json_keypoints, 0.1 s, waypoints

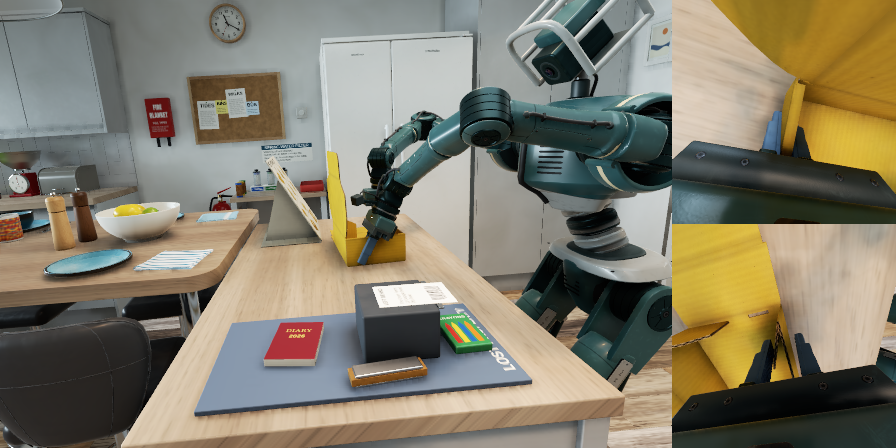R 464 -216 46, 1 0 -100, -100 -7 -1, 31. L 555 -20 18, 47 4 -88, 9 -100 0, 9. Base. Camera 663 895 328, -5 -97 -23, -100 7 -6
{"right": {"points": [462.9, -216.1, 165.6, 489.4, -213.7, 45.8, 438.9, -217.4, 45.3]}, "left": {"points": [498.7, -25.6, 124.0, 556.7, -34.6, 18.3, 554.2, -5.9, 18.4]}, "base": [0.0, 0.0, 0.000]}

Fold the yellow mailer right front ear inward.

{"right": {"points": [467.3, -220.9, 203.9, 493.3, -218.7, 84.1, 443.0, -222.6, 83.7]}, "left": {"points": [496.5, -26.8, 110.2, 557.0, -31.1, 6.2, 555.3, -11.2, 6.3]}, "base": [0.0, -0.2, -0.001]}
